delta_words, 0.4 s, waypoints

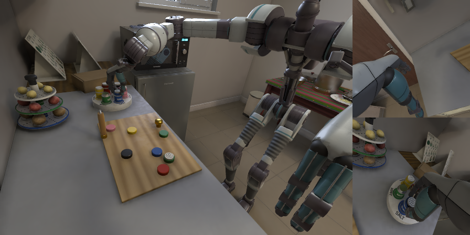R -271 394 847, 0 100 0, -86 0 52, 37, tips 21 31 153, 30 87 154, 6 88 154. L 247 232 185, 0 100 0, 79 0 62, 119, tips 22 14 152, 30 -130 154, 6 -130 154. Base. Camera 1311, 5 53 85, 100 -10 0

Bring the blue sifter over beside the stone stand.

R up 9 near 1 open 2t500499500i500501500m500501500 L right 0 B500500500
